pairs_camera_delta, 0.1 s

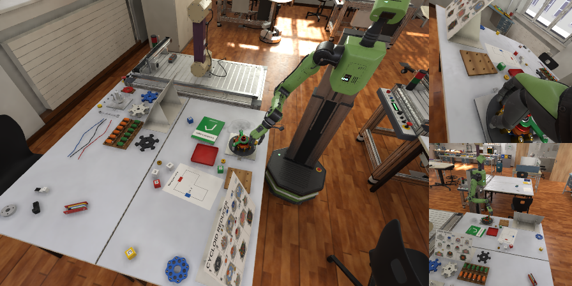R 260 10 1327, -3 67 74, -90 30 -31, 33, tips 14 21 125, 24 68 125, 6 69 125, -10 40 66. Base. Camera 1789, 3 -67 -74

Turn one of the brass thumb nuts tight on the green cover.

position x=+6 y=-13 z=+12 rotation rx=+2.2 ry=-2.6 rz=-0.9 grip=-8 thumb thumb_x=+4 thumb_y=+8 thumb_z=-1 index index_x=+0 index_y=+0 index_z=+0 middle middle_x=+0 middle_y=+0 middle_z=+0 ring ring_x=+0 ring_y=+0 ring_z=+0 | base forward=+0 left=+0 turn_left=+0.1
